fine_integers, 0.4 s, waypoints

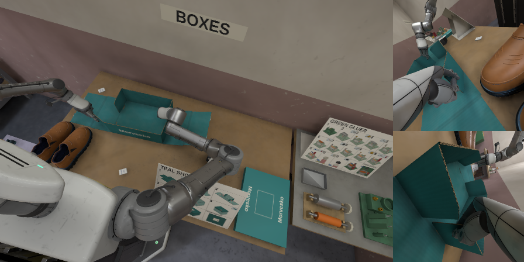R 648 -83 87, 58 -6 -81, -4 99 -10, 0, tips 17 42 134, 18 55 135, 7 48 68, -11 47 60. L 516 378 67, -1 -1 -100, 5 100 -1, 0, tips 27 -86 101, 32 -118 131, 6 -44 71, -10 -40 64. Base. Camera 86 -316 1062, 46 3 -89, 23 -97 9
64760,-8337,8734,-954,25202,-1110,0,1715,4174,13352,1806,5454,13534,698,4827,6799,-1062,4693,6008,51589,37826,6713,-798,-31346,189,0,2731,-8567,10148,3152,-11793,13135,562,-4377,7115,-1039,-4040,6352,0,0,0

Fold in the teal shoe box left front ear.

64826,-8418,8105,-982,25289,-1122,0,2056,7139,11990,2378,2552,11966,692,4760,6834,-1061,4634,6019,57572,30507,5970,-2684,-31253,-51,0,2760,-8553,10191,3058,-11928,13050,580,-4353,6951,-1037,-4042,6343,-8,1,1
